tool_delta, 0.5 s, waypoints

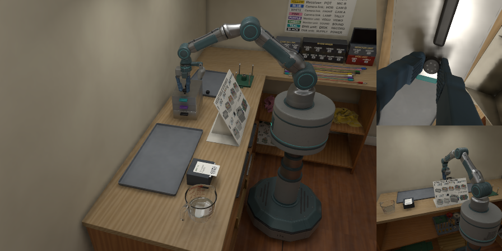R -39 921 1683, 1 100 0, 98 -1 -20, 25. Base. Camera 1116, -2 58 82, 100 3 0

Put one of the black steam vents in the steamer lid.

R500500511500500499475 B500499500
